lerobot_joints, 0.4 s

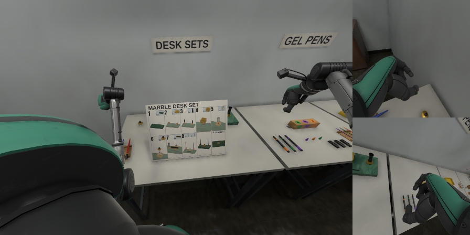R joints 81 -5 -21 26 14 -68 9, 728 -93 267, 0 -1 -100, 100 9 -1, 26, tips 16 19 107, 16 76 108, 6 43 75, -10 40 66, -22 39 60. L joints 14 13 44 115 -29 -84 85, 347 661 240, 59 40 -70, 56 -83 1, 13, tips 15 -27 124, 15 -67 125, 7 -43 72, -10 -41 65, -21 -39 58. Torso joints 360. Base. Head 35 38. Camera 84 49 580, 63 45 -63, 57 -82 -2
{"right_j1.pos": 81.2, "right_j2.pos": -5.1, "right_j3.pos": -20.9, "right_j4.pos": 26.3, "right_j5.pos": 14.1, "right_j6.pos": -68.1, "right_j7.pos": 9.3, "right_grip.pos": 27, "right_thumb_x.pos": 15.9, "right_thumb_y.pos": 18.5, "right_thumb_z.pos": 106.7, "right_index_x.pos": 16.1, "right_index_y.pos": 76.0, "right_index_z.pos": 108.0, "right_middle_x.pos": 6.2, "right_middle_y.pos": 43.4, "right_middle_z.pos": 74.6, "right_ring_x.pos": -10.0, "right_ring_y.pos": 40.2, "right_ring_z.pos": 66.1, "right_little_x.pos": -21.5, "right_little_y.pos": 39.3, "right_little_z.pos": 59.6, "left_j1.pos": 14.4, "left_j2.pos": 12.8, "left_j3.pos": 44.3, "left_j4.pos": 115.0, "left_j5.pos": -28.5, "left_j6.pos": -83.8, "left_j7.pos": 84.5, "left_grip.pos": 14, "left_thumb_x.pos": 15.3, "left_thumb_y.pos": -26.7, "left_thumb_z.pos": 123.6, "left_index_x.pos": 15.5, "left_index_y.pos": -66.9, "left_index_z.pos": 124.5, "left_middle_x.pos": 6.5, "left_middle_y.pos": -43.2, "left_middle_z.pos": 72.3, "left_ring_x.pos": -9.7, "left_ring_y.pos": -40.6, "left_ring_z.pos": 64.6, "left_little_x.pos": -21.4, "left_little_y.pos": -39.4, "left_little_z.pos": 58.2, "t1.pos": 360.4, "forward.pos": 0.0, "left.pos": 0.0, "turn_left.pos": 0.0, "pan.pos": 35.0, "tilt.pos": 37.6}

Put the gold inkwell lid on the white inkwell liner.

{"right_j1.pos": 81.2, "right_j2.pos": -5.1, "right_j3.pos": -20.9, "right_j4.pos": 26.1, "right_j5.pos": 14.1, "right_j6.pos": -68.0, "right_j7.pos": 9.3, "right_grip.pos": 28, "right_thumb_x.pos": 16.0, "right_thumb_y.pos": 18.4, "right_thumb_z.pos": 106.8, "right_index_x.pos": 15.8, "right_index_y.pos": 76.1, "right_index_z.pos": 108.0, "right_middle_x.pos": 6.2, "right_middle_y.pos": 43.1, "right_middle_z.pos": 74.1, "right_ring_x.pos": -10.1, "right_ring_y.pos": 40.3, "right_ring_z.pos": 65.6, "right_little_x.pos": -21.3, "right_little_y.pos": 39.3, "right_little_z.pos": 59.7, "left_j1.pos": 0.1, "left_j2.pos": 13.9, "left_j3.pos": 46.9, "left_j4.pos": 106.4, "left_j5.pos": -0.1, "left_j6.pos": -60.4, "left_j7.pos": 72.4, "left_grip.pos": 19, "left_thumb_x.pos": 15.0, "left_thumb_y.pos": -23.2, "left_thumb_z.pos": 124.3, "left_index_x.pos": 15.3, "left_index_y.pos": -70.6, "left_index_z.pos": 125.1, "left_middle_x.pos": 6.5, "left_middle_y.pos": -43.2, "left_middle_z.pos": 74.6, "left_ring_x.pos": -9.7, "left_ring_y.pos": -40.2, "left_ring_z.pos": 66.5, "left_little_x.pos": -20.9, "left_little_y.pos": -39.4, "left_little_z.pos": 59.6, "t1.pos": 360.9, "forward.pos": -0.1, "left.pos": 0.1, "turn_left.pos": 0.0, "pan.pos": 35.0, "tilt.pos": 37.5}
